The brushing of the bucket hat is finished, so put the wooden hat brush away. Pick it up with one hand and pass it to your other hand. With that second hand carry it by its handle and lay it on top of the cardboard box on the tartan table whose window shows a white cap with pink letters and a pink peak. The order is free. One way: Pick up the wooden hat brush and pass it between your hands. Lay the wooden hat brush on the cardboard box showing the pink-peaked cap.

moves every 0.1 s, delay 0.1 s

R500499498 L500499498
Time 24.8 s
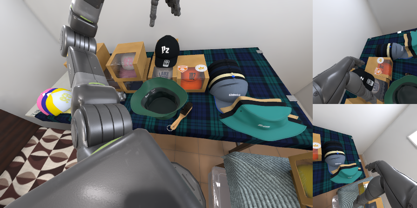C554 R574530287500600500581500558096t515488623i521606624m504606625r487607622l472604602e591498204 L505533371500600500418500442096t515512623i521394624m504394625r487393622l472396602e428536346

R499500500501502502500
R498503502502505504500
R497507507504510509500
R496511512506515515500
R495515517508522520500 L500498499
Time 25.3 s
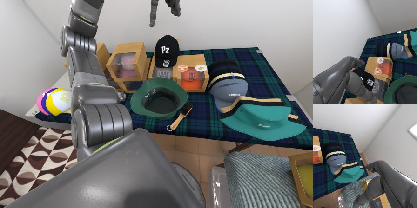C554 R572533291488599506588508547096t515488623i521606624m504606625r487607622l472604602e592500207 L505533371500600500418500442096t515512623i521394624m504394625r487393622l472396602e429536346

R494518520510528524500
R494520521510532527500
R494520521509534528500
R495520521507535528500
R496520520505536527500
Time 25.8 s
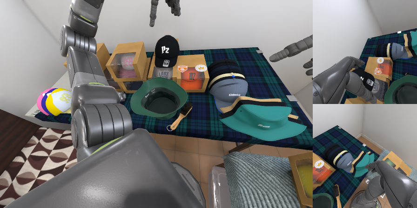C554 R568542303457582537588547499096t515488623i521606624m504606625r487607622l472604602e595509214 L505533371500600500419500442096t515512623i521394624m504394625r487393622l472396602e428536346

R497520519503537526500e502514513
R498520518501538526500e502514511
R499521516500539526500e502515512
R499522515498539526500e502516511
R500522514496539526500
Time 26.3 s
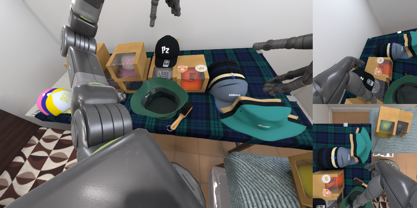C554 R567552314458562566547577457096t515488623i521606624m504606625r487607622l472604602e597515218 L505533371500600500418500442096t515512623i521394624m504394625r487393622l472396602e429536346

R500522513494539526500
R499522511493539525500
R498523510491539524500
R497524509490539524500
R497523508488539525500
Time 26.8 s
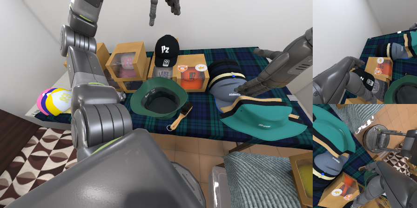C554 R568564321485558580472575440096t515488623i521606624m504606625r487607622l472604602e597523224 L505532371500600500418500442096t515512623i521394624m504394625r487393622l472396602e428536346

R496523507487538525500
R495522506486536523500
R494522505485536523500
R493520504485535523500
R492520504484534523500
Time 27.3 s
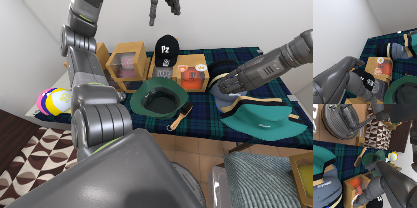C554 R566577324506575565413537466096t515488623i521606624m504606625r487607622l472604602e597531228 L505532371500600500419500442096t515512623i521394624m504394625r487393622l472396602e428536346

R492519505482534524500
R491519505481534524500
R489518505481533524500
R489516506480533524500
R489516507479533525500
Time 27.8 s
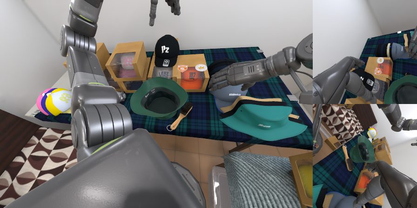C554 R561588327500594533402493521096t515488623i521606624m504606625r487607622l472604602e596538232 L505532371500600500419500442096t515512623i521394624m504394625r487393622l472396602e428536346

R489517506481530523500
R490521505483526521500
R490525503486520516500
R489530502490515512500
R486533500494509507500
